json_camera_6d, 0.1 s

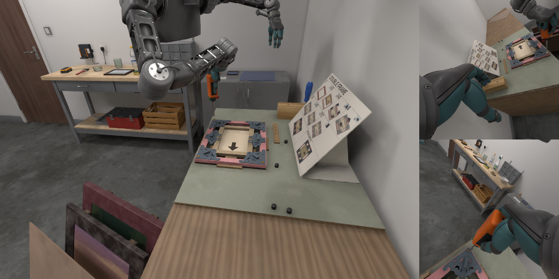R 17 -250 1070, -2 85 53, -30 -51 81, 36, tips 15 20 124, 24 71 126, 6 71 125, -10 44 56. L 359 -537 1235, 6 86 51, -12 -50 86, 80, tips 14 0 125, 23 -94 126, 6 -94 125, -10 -40 66. Base. Camera 1392, -5 -85 -52
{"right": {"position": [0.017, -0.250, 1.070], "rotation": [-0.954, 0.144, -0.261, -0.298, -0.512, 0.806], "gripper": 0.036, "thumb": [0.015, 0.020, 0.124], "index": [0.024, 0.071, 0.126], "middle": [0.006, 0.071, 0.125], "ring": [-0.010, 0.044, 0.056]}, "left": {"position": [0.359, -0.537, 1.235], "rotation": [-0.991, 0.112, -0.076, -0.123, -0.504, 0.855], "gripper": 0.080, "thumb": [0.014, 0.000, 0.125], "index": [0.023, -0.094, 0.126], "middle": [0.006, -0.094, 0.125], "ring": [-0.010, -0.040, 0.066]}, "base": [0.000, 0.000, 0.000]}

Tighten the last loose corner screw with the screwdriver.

{"right": {"position": [0.019, -0.249, 1.078], "rotation": [-0.952, 0.146, -0.270, -0.306, -0.510, 0.804], "gripper": 0.021, "thumb": [0.018, 0.055, 0.112], "index": [0.022, 0.053, 0.121], "middle": [0.005, 0.055, 0.120], "ring": [-0.010, 0.043, 0.056]}, "left": {"position": [0.358, -0.536, 1.234], "rotation": [-0.991, 0.112, -0.077, -0.123, -0.502, 0.856], "gripper": 0.080, "thumb": [0.014, 0.000, 0.125], "index": [0.023, -0.095, 0.126], "middle": [0.006, -0.094, 0.125], "ring": [-0.010, -0.040, 0.065]}, "base": [0.000, 0.000, 0.000]}
